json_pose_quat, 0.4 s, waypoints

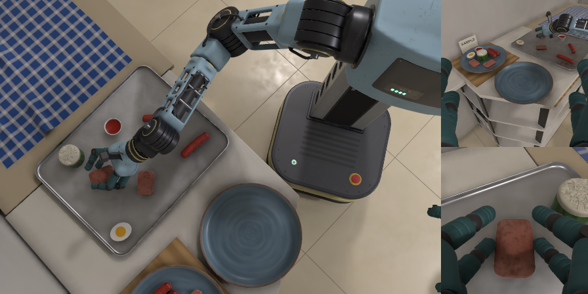R 434 -657 54, 52 -66 -55, -78 -62 0, 33, tips 19 -25 131, 19 24 131, -19 27 132, -19 -28 132. L 414 64 337, 25 -93 -25, -97 -24 -6, 112, tips 19 66 131, 19 -66 131, -19 -66 131, -19 66 131. Base. Camera 514 -318 1104, -22 -6 -97, -27 96 0
{"right": {"position": [0.434, -0.657, 0.054], "rotation": [0.207, 0.792, -0.382, 0.428], "gripper": 0.033, "thumb": [0.019, -0.025, 0.131], "index": [0.019, 0.024, 0.131], "middle": [-0.019, 0.027, 0.132], "ring": [-0.019, -0.028, 0.132]}, "left": {"position": [0.414, 0.064, 0.337], "rotation": [0.357, 0.613, -0.501, 0.495], "gripper": 0.112, "thumb": [0.019, 0.066, 0.131], "index": [0.019, -0.066, 0.131], "middle": [-0.019, -0.066, 0.131], "ring": [-0.019, 0.066, 0.131]}, "base": [0.000, 0.000, 0.000]}

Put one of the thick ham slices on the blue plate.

{"right": {"position": [0.438, -0.630, 0.088], "rotation": [0.209, 0.791, -0.386, 0.426], "gripper": 0.034, "index": [0.019, 0.025, 0.131], "middle": [-0.019, 0.022, 0.131], "ring": [-0.019, -0.024, 0.131]}, "left": {"position": [0.414, 0.065, 0.337], "rotation": [0.357, 0.613, -0.501, 0.496]}}
